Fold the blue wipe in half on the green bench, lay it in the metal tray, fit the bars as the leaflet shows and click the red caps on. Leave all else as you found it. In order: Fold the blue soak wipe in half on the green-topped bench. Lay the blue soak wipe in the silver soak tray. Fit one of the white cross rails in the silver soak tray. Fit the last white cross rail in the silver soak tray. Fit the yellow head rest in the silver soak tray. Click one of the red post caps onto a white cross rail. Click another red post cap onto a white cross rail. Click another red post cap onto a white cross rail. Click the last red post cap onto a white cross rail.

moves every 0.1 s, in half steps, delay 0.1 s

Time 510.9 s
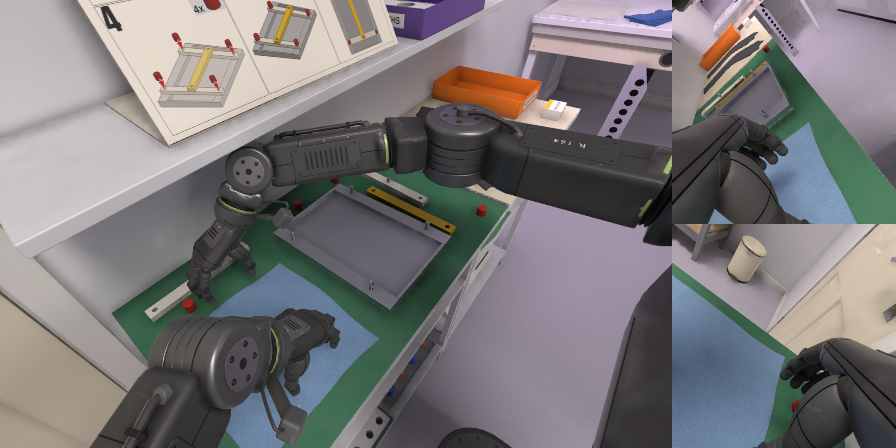C543 R450610333500600500423500436064t513501605i518578605m503578605r490578602l476580590e541563353 L486610299500600500442500419065t513500604i518422605m503422605r490421602l477420590e458564209

hold
hold
hold
hold
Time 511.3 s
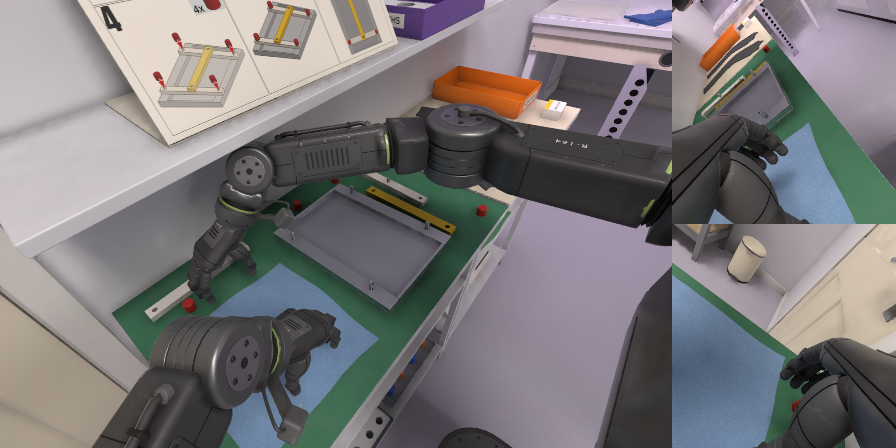C543 R450610333501600500423500436064t513501605i518578605m503578605r490578602l476580590e541563352 L486610299500600500442500419065t513500604i518422605m503422605r490421602l477420590e458564208

R500524500 L500524502
R494550501 L497550505
R490570500500498502500 L495570505
R490572500 L495572505502500500500
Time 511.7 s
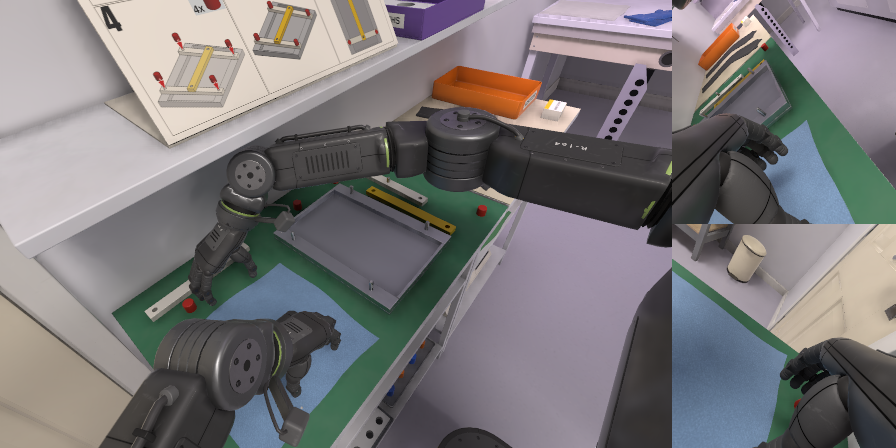C543 R450613333500600500423500436064t513501605i518578605m503578605r490578602l476580590e540565351 L486613299500600500442500419065t513500604i518422605m503422605r490421602l477420590e458565209

R496560501 L499560504
R500544500500500502500 L500544502
R502528500 L502528502500500500500
R502520500 L502520502
